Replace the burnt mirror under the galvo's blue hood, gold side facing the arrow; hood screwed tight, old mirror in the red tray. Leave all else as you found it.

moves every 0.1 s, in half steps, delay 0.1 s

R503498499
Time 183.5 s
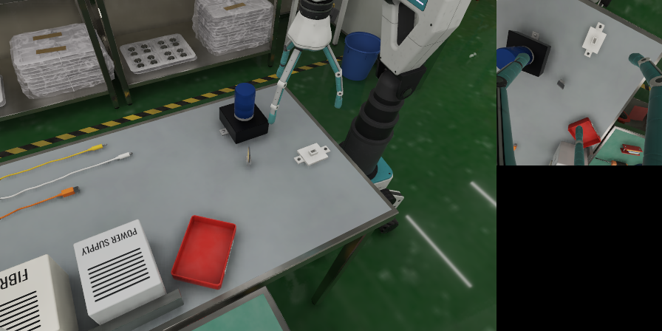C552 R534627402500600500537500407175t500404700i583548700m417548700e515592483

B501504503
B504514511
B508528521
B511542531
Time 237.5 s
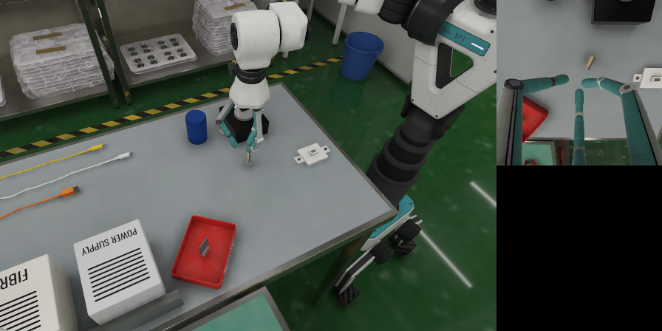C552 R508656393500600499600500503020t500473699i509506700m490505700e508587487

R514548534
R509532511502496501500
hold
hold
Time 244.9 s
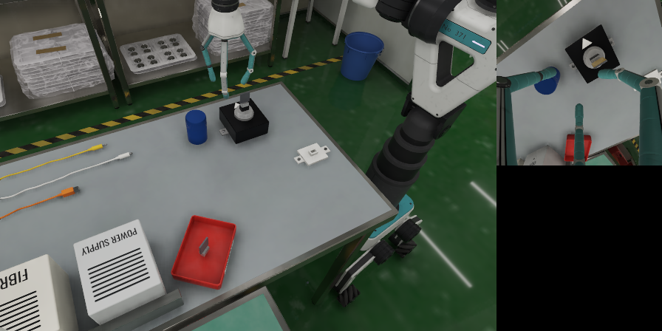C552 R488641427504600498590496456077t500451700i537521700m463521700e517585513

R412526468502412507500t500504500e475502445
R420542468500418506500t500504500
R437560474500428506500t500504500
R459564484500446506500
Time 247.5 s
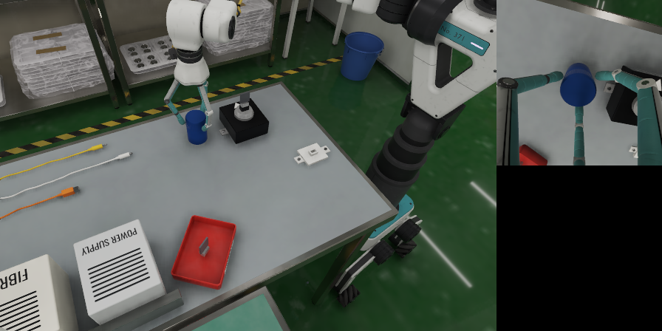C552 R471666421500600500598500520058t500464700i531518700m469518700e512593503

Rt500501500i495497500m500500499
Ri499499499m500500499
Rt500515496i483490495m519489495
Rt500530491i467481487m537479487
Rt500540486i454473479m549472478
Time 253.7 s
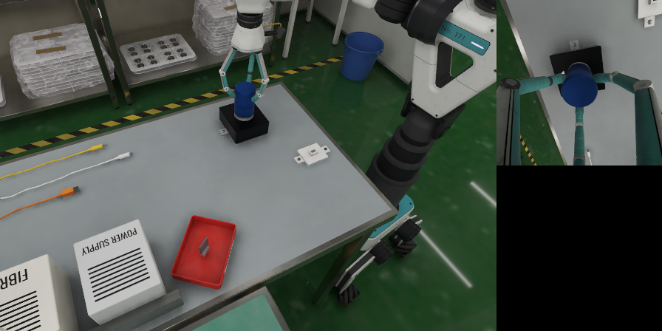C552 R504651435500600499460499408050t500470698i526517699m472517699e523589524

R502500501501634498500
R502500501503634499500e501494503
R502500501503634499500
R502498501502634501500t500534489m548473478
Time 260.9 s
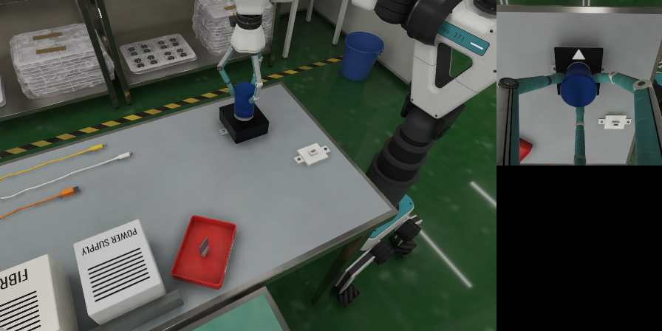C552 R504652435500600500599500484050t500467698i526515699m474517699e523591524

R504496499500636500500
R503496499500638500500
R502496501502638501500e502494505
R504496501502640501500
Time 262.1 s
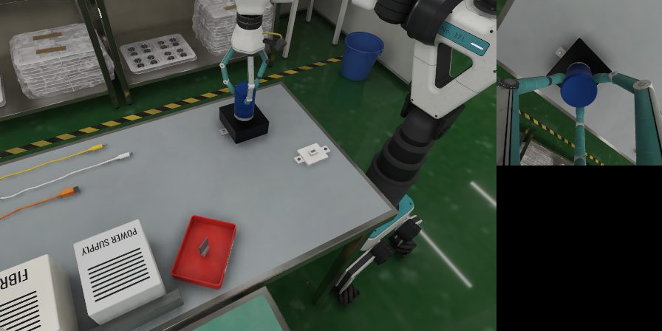C552 R504652434500600499414499449050t500468698i526516699m473517699e523590524

R506496502501640498500
R506496502501640498500
R506496502501640498500e502496501
R506496502501638498500
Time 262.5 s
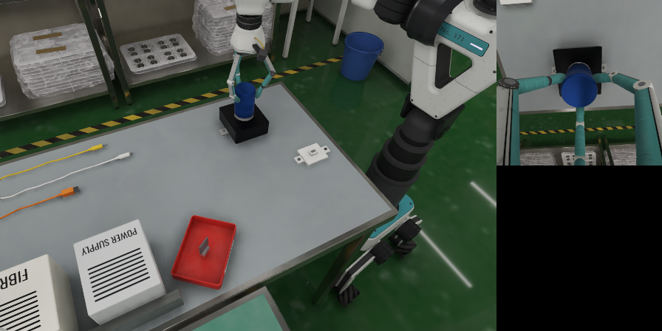C552 R504652434500600499404500529050t500468698i526516699m473517699e523590524

R506496502501638498500
R506496502500638500500
R506496500500614500500
R506496500500570500500t500535489i454475478m544468478
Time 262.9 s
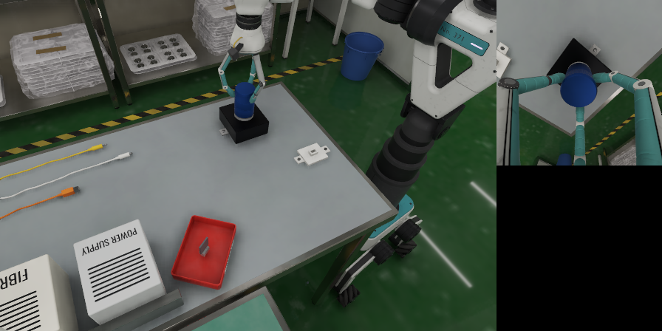C552 R504652435500600500456500590050t500467698i526516699m474517699e523589524

hold
hold
hold
hold
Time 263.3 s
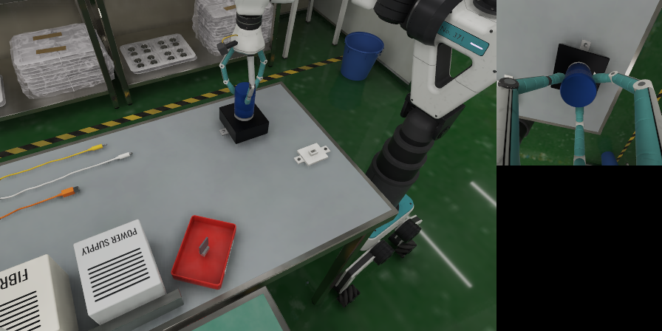C552 R504652435500600500476500597050t500467698i526516699m473516699e523589524

R504496499500500500500
hold
hold
hold
R504496499500500500500i455475479m544470479
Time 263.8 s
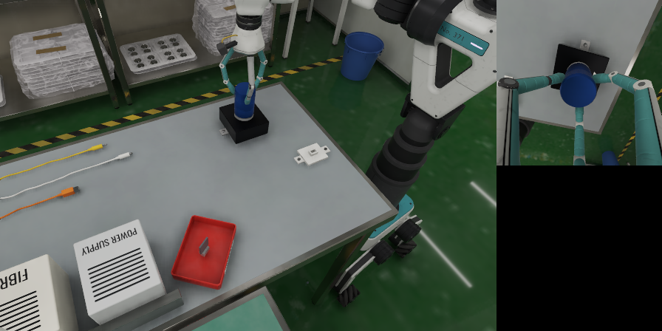C552 R504652435500600500477499597050t500467698i525516699m473516699e523589524

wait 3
R506496500498496499500t500525493i467482487m533478487
Rt500507499i490494498m510493498
R508494501498494499500t500499500i501500500m499500500
R506496500500494500500t500499500i501500500m499501500
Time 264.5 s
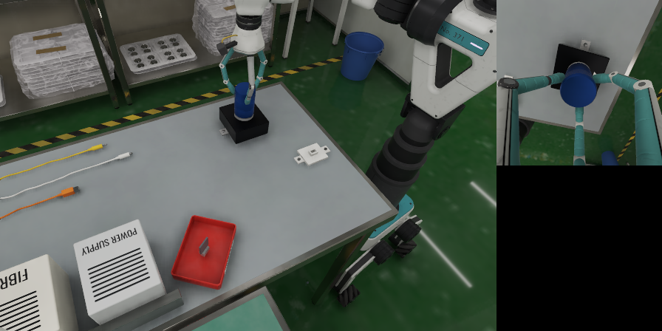C552 R504652435500600500475500597052t500466699i527517699m472516699e523589524

R506496500500490500500t500499500i500501500m498501500
R504496499500480500500t500498500i500501500m498501500
R504496499500444500500t500495500i505502500m495503500
R503498499500408500500i506502499
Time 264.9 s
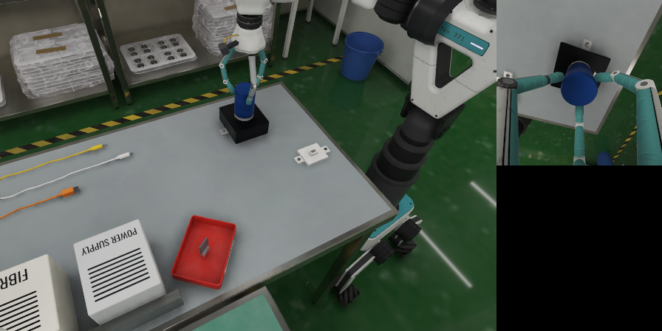C552 R504652435500600500467500594058t500464699i529519699m470518699e523590524

R503498499500380500500t500498501i506501500
R503498499500370500500i502500500
R503496499500366500500e502500505
R503496499500366500500m499500500
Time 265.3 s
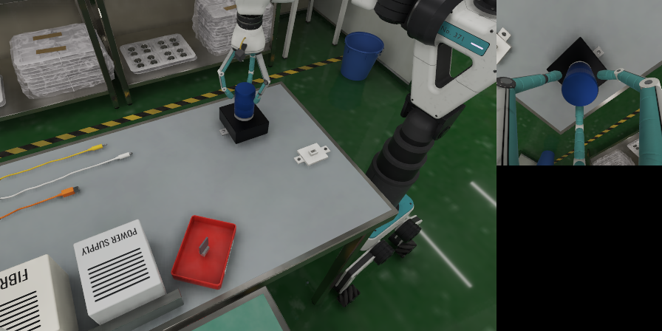C552 R504652435500600500415500552067t500460699i535520699m466520699e523590524

R503498499500366500500
R503498499500366500500
R502498501500366500500
R504498501500366500500e503498503
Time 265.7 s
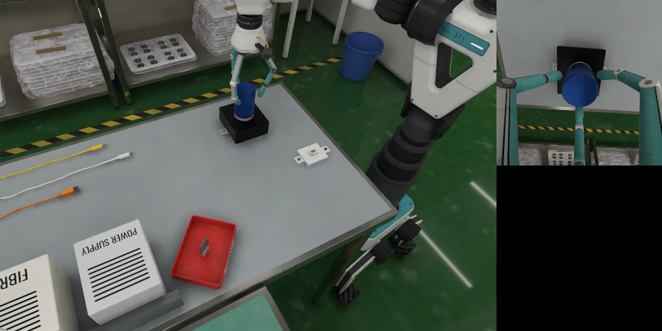C552 R504652435500600500403500476067t500461700i535520699m466520699e523591524

R504498501500366500500
R503496499500366500500
R503496499500366500500
R503496499500366500500
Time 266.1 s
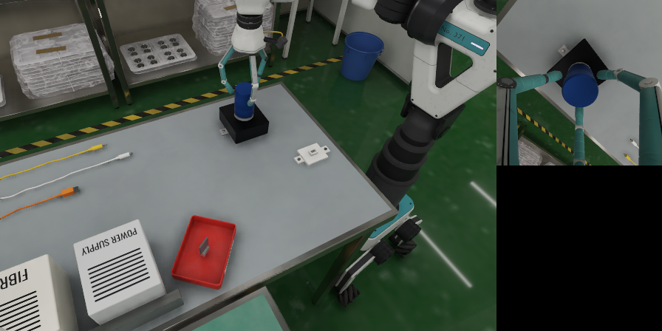C552 R504652435500600500450500414067t500461700i535520699m466520699e523590524

R504498499500366500500
R503498499500366500500e501502503
R503498499500366500500
R503498499500366500500
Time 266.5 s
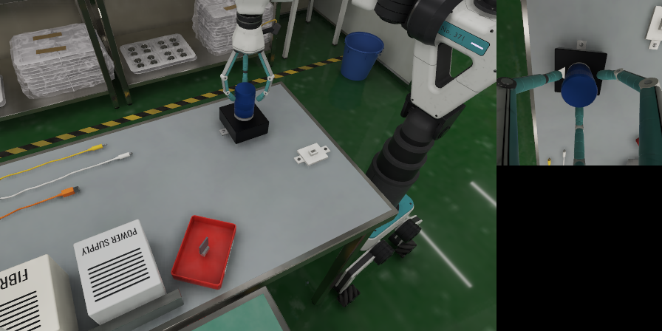C552 R504652435500600500527500404067t500461700i535520699m466520699e523591524

R503496499500366500500
R504498499500366500500e502500505
R503498499499366502500
R503496499499372502500
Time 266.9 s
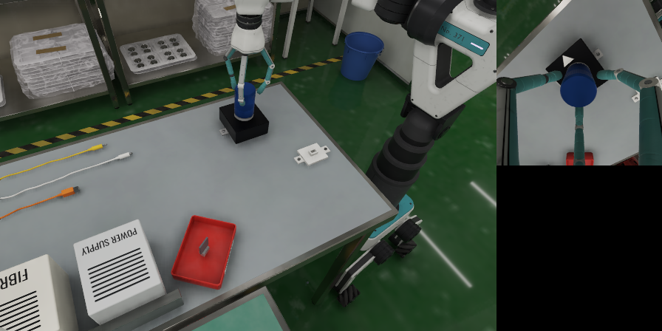C552 R504652435501600500588500452067t500461700i535520699m466520699e522591523

R504498501500410500500
R504498501500452500500
hold
R503496499
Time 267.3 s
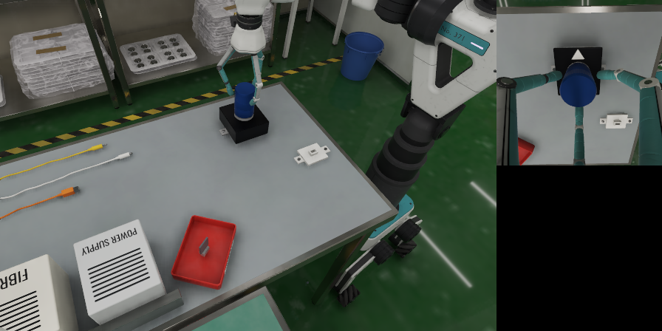C552 R504652435500600500600500499067t500461700i535520699m466520699e523591524

hold
hold
Rt500505500i496498500m504498500
hold
Rt500505500i496498500m504498500
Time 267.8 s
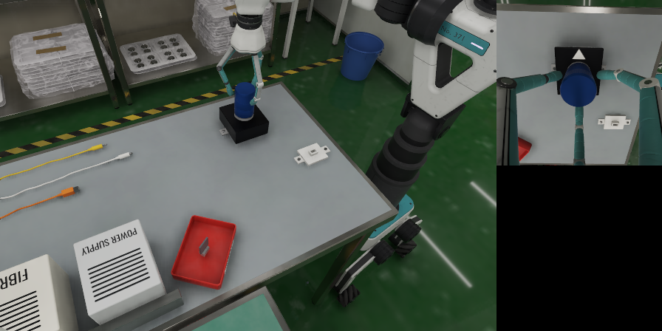C552 R504652435500600500600500500062t500463700i533519699m468519699e522591524

Rt500505500i496498500m504498500
Rt500500499i496498500m504498500
Rt500499500i496498500m504497500
Rt500501500i500499500m500499500
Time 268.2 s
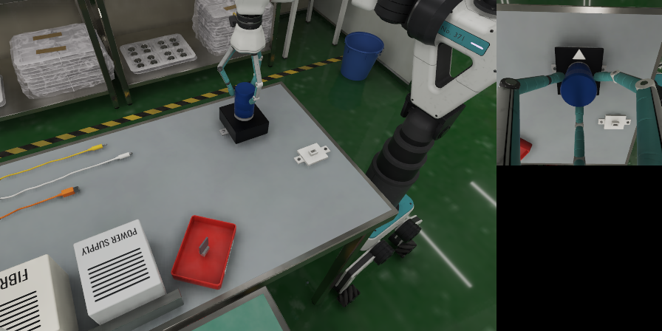C552 R504652435500600500600500500056t500464699i529517699m471517700e522591524

Rt500516497i484491496m516490496
Rt500530492i466481488m534481488
Rt500539486i454474479m547473479
R504496499500524500500t500537487
R504496499500568500500
R506496500500606500500
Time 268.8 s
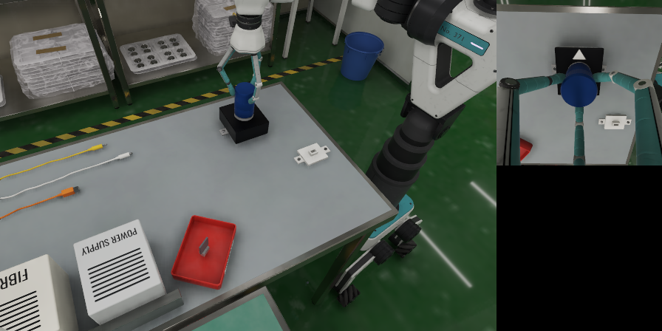C552 R504652435500600500600500492051t500469698i527515699m472516699e522592524

R506496500500628500500i454475479e504494506
R504496499502636501500
R504496499502638501500
R504496499502638501500
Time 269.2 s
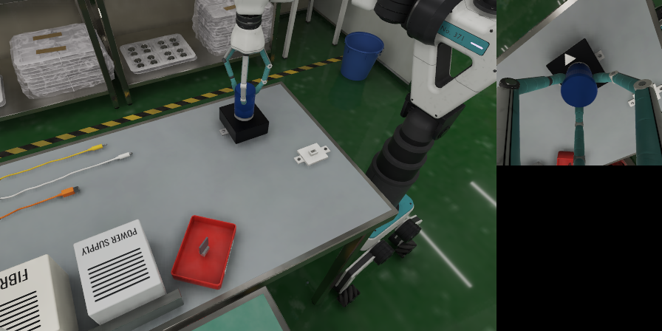C552 R504652435500600500569500428050t500469698i527516699m472516699e523591524

R504496499500636500500
R504496499500636500500
R504496499500636500500e503494503
R504496499502638501500
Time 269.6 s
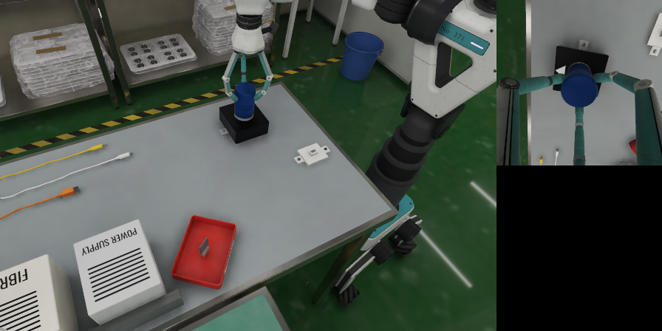C552 R504652435500600499495499400050t500469698i527516699m472517699e523591524

R504496499502638501500
R504496499503638499500t500534489m547474479
R502496501501636498500
R502496501500636500500
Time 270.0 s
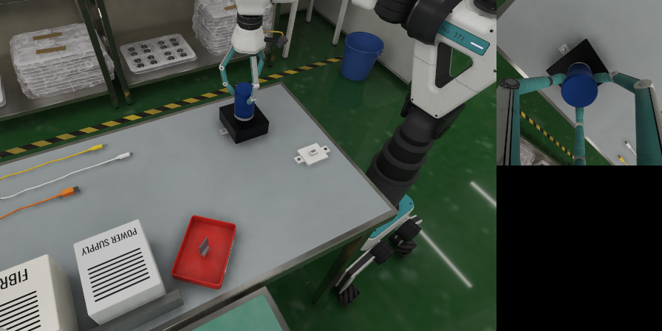C552 R504652435500600500424500435050t500469698i527516699m472517699e523590524

R504496501500636500500i454476480
R504496501500638500500e503496503
R504496501501638498500
R504496501501636498500
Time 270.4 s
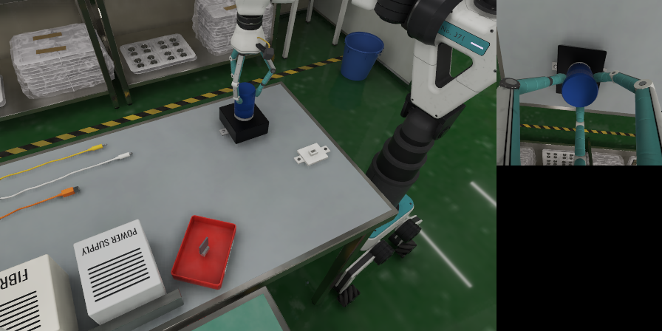C552 R504652435500600500401500511051t500469698i528516699m473518699e523590524

R504496501501636498500
R504496501500636500500
R504496501500638500500i453477480m546472479e503494503
R504496501500612500500
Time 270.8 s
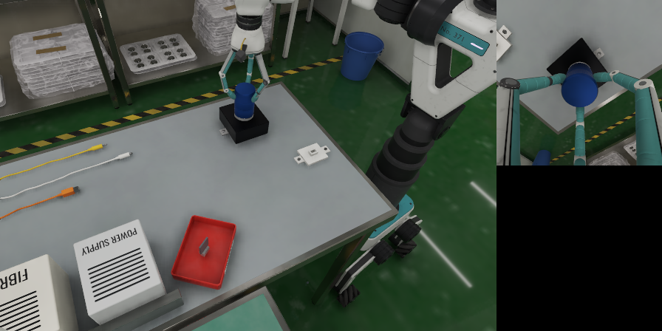C552 R504652434500600500439500579051t500469698i528516699m473517699e523590524

R506496502500570500500
R506496502i452477479m546473478
hold
hold
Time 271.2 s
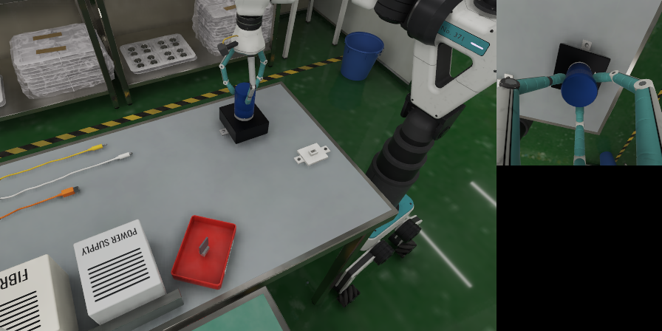C552 R504652434500600500476500597050t500469698i527516699m473517699e523589524

hold
R504496501500500500500i452478479m546474479
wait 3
R504496501500498500500t500529491i459481484m541478483
R506496502498496499500t500512497i482492495m518490495
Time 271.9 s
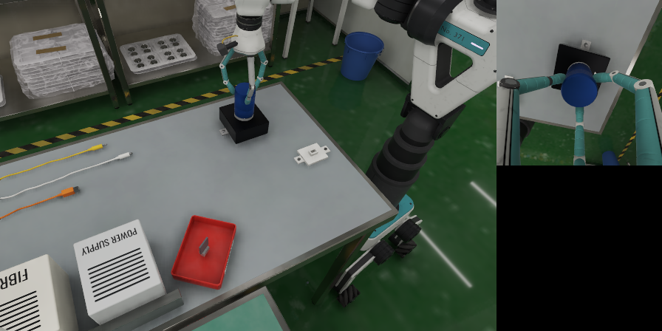C552 R504652434500600500476500597050t500469698i527517699m473517699e523589524

R506496502498494499500t500499500i500500501m500500501
R506496502498494499500t500499500i501500500m499501500
R504496501500490500500t500499500i501501500m498501500
R504498501500480500500t500499500
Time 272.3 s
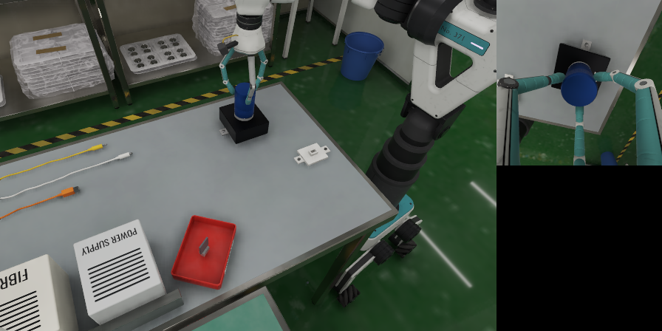C552 R504652435500600500474500597056t500466698i530517700m471517699e523589524

R503498499500444500500t500497500i503502500m496502500
R504498499500406500500t500494501i504503500m496502500
R503496499500378500500i504502500m496502500
R503498499500366500500t500498501
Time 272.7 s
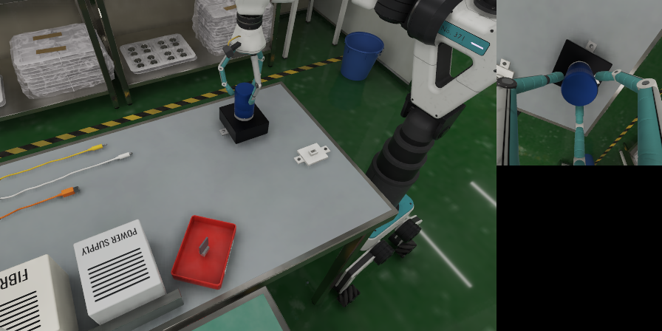C552 R504652435500600500441500581064t500461699i533520699m467519699e523590524

R503496499500364500500i501500500e501500503
R503498499500364500500
R503496499500364500500
R502496501500364500500
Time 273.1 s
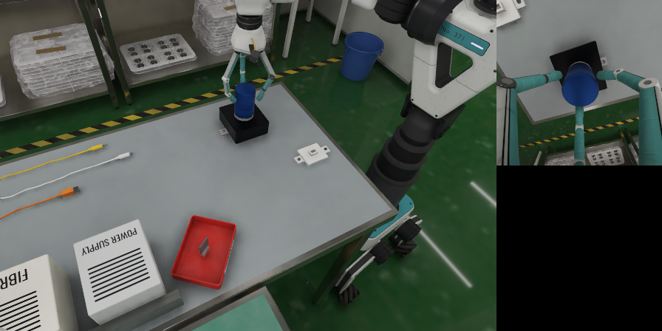C552 R504652435500600500401500514067t500461700i534520699m466520699e523590524

R502498501500364500500
R504498501500364500500e504500508
R504498499500364500500
R503496499500364500500
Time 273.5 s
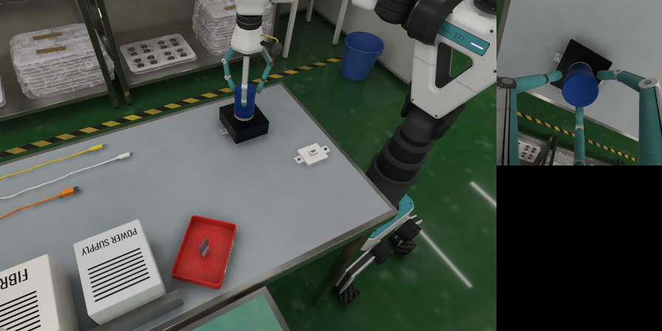C552 R504652435500600500422500438067t500461700i534520699m466520699e523590524

R503498499500364500500
R503498499500364500500
R503498499500364500500e502500505
R503496499500364500500
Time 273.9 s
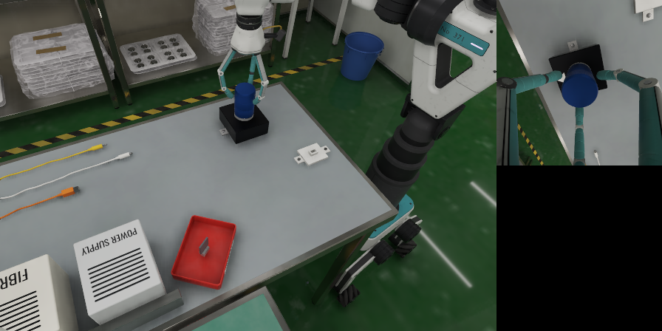C552 R504652435500600500491500400067t500461700i534520699m466520699e523591524

R503496499500364500500
R504498499500364500500
R503498499498364499500
R504498499498364499500e503500503
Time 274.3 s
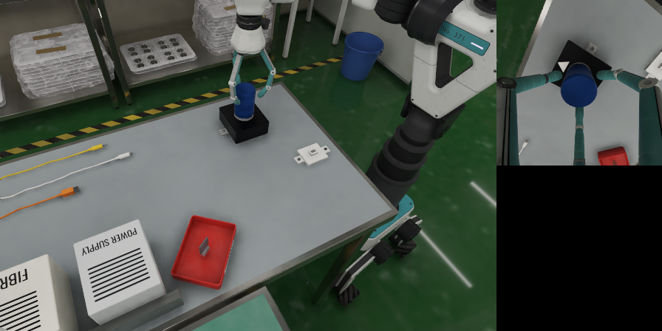C552 R504652435500600500566500425067t500461700i534520699m466520699e522591523

R502496501500364500500
R503496499499370502500
R504498499499408502500
R504498499
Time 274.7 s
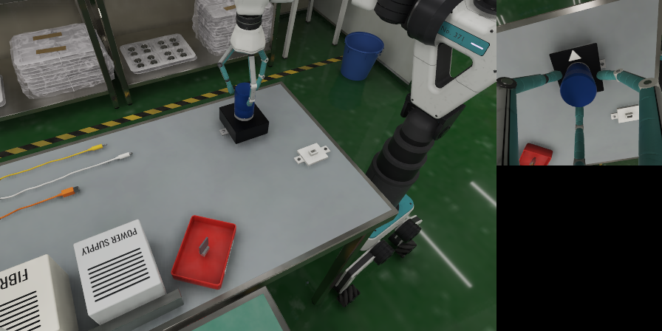C552 R504652435500600500600500493067t500461700i534520699m466520699e522591524

R504498501500484500500
R503496499
hold
hold
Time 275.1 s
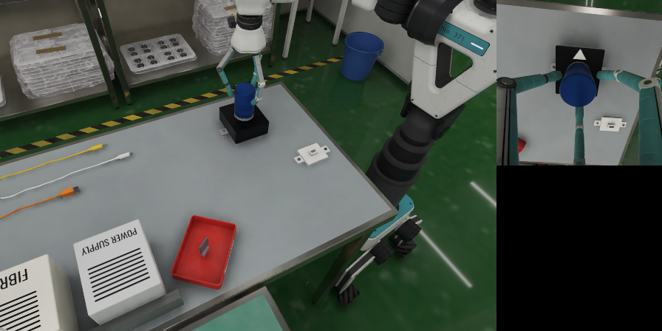C552 R504652435500600500600500506067t500461700i534520699m466520699e522591524

Rt500505500i496497500m504497500
hold
Rt500505500i496498500
Rt500501500i496498500m504498500
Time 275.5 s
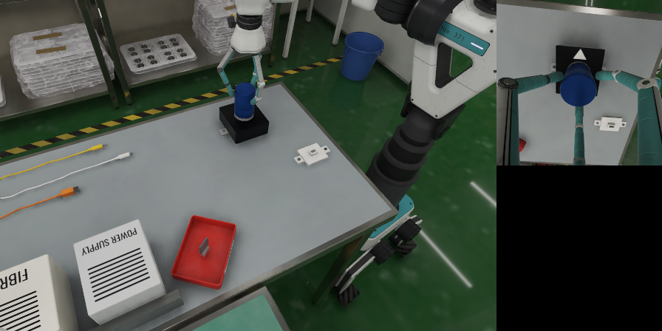C552 R504652435500600500600500506059t500464700i531518699m469518699e522591523

Ri496498500m504498500
Ri496498500m504498500
Rt500502500i499499500m501499500
Rt500516496i483490495m517490495
Rt500530491i466480487m534480487
Rt500539486i454474479m546473479
R504498499500524500500t500537487
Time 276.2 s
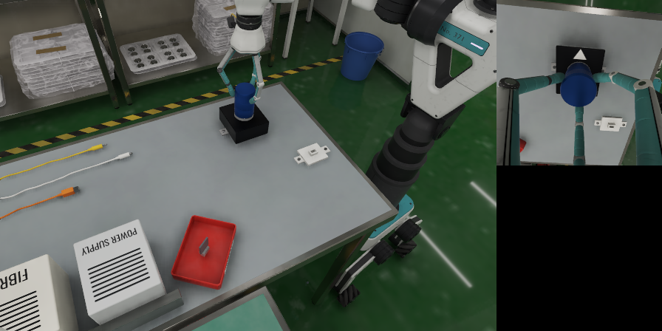C552 R504652435500600500600500506051t500468698i526516699m473516699e522591524

R504496499500564500500
R504496499500602500500t500536488
R504496499500624500500m545472479e504494506
R504496499502630501500
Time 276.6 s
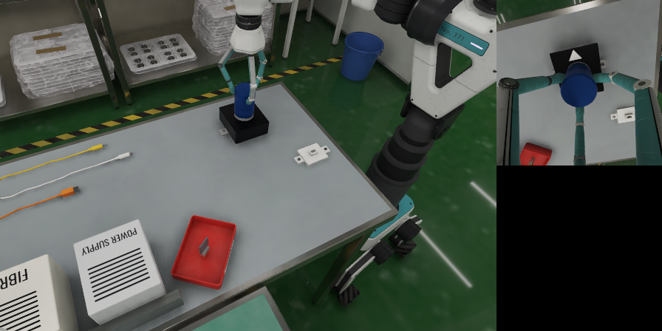C552 R504652435501600500591499459050t500468698i526516699m473517699e523591524

R504496499502632501500
R504496499502632501500
R504496499500632500500
R504496501500632500500
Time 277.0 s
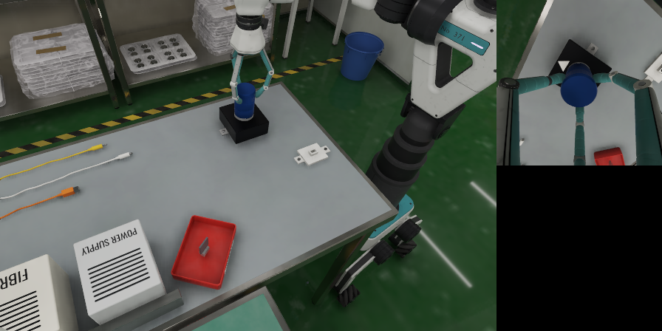C552 R504652435501600500535500406050t500468698i526516699m473517699e523591524

R504496501502632501500
R504496501502630501500e502496505
R504496499502630501500
R504496501500632500500
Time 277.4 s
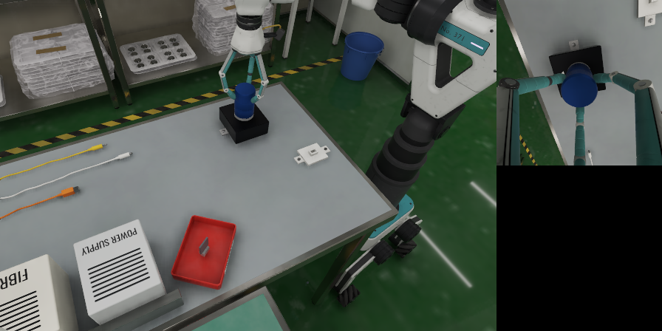C552 R504652435500600500460500408050t500469698i526516699m473518699e523591524

R504496501501632498500t500534489i455473479m545470479
R504496501501632498500
R504496501503632499500e501494503
R504496501503632499500
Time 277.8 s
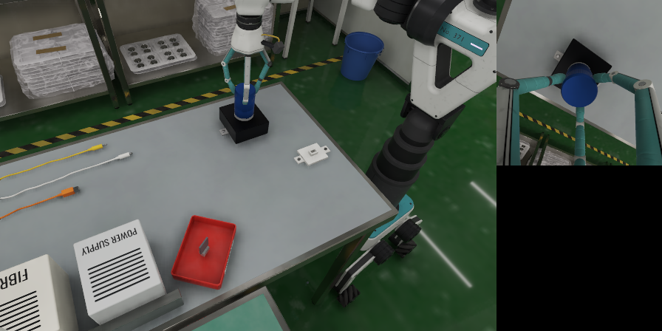C552 R504652434500600499407500464050t500469698i527516699m473518699e523591524

R504496501502632501500
R504496501500616500500
R506496502500586500500
R506496502501560498500
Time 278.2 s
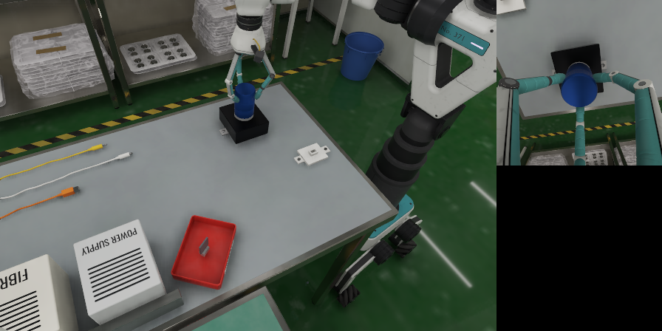C552 R504652435500600500405500531050t500468698i527516699m474517699e523590524

R506496502501546498500i454475479m543469479
R504496501501542498500
R506496500500542500500
R506496500500542500500i453477479m542468479
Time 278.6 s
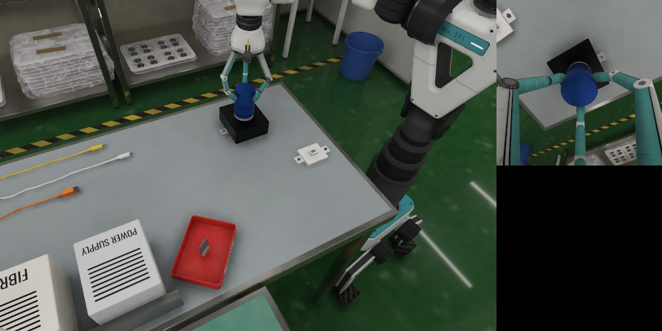C552 R504652435500600500417500555050t500468698i528515699m474518699e523590524

R506496500500542500500
R504496501501536498500
R504496501501528498500i452478479m541467479
R504496499500520500500
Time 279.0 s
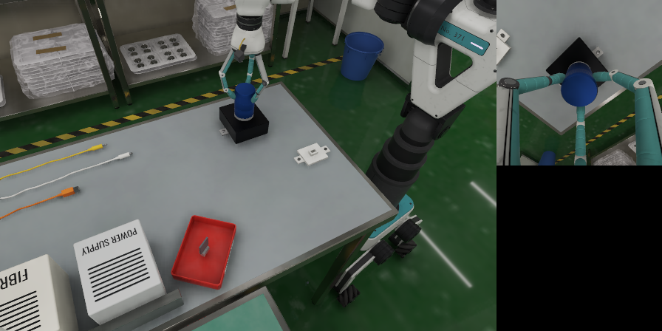C552 R504652435500600500430500572050t500468698i528515699m475518699e523590524

R504496499500516500500
R504496499498516499500i450480479m540465479
R504496499498516499500
R504496499500516500500i449482479m538463479
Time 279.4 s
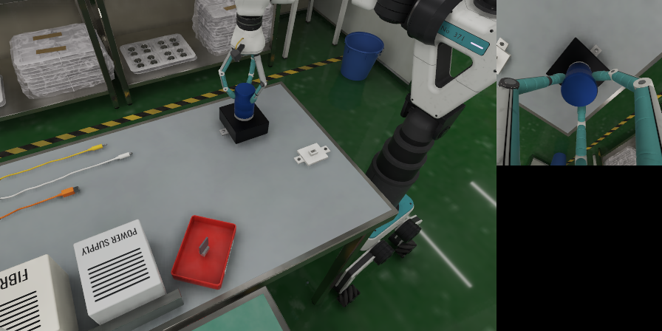C552 R504652435500600500437500577050t500468698i529513699m476520699e523591524

R504496499500516500500
R504496499500500500500i448485479m537461479
Ri447486478m536459478
hold
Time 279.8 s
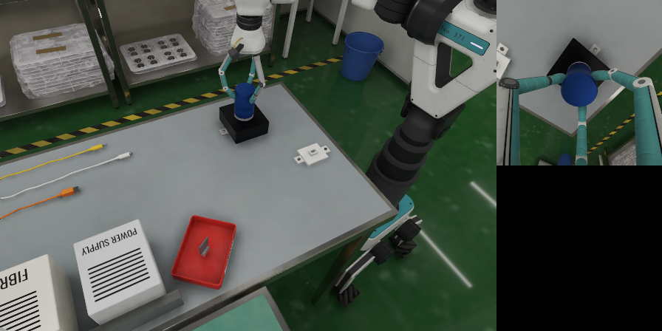C552 R504652435500600500438500578050t500468698i529513699m476520699e523591524

hold
Ri447486478m536458478
R504496499500500500500
Ri447488478
hold
